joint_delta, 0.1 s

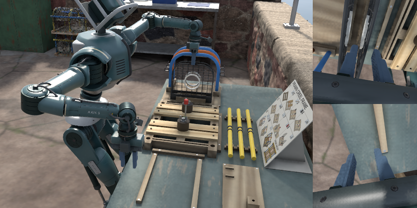R joints 88 108 -100 125 83 -79 -71, 263 -462 121, 2 0 -100, 100 -4 2, 34. L joints 128 69 -125 97 105 -89 22, 437 404 248, 0 -4 -100, -2 -100 4, 26. Torso joints 397. Base. Camera 512 -1406 826, -14 89 -43, 99 17 2

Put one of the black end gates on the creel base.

L485504498505491517501500 B500500500
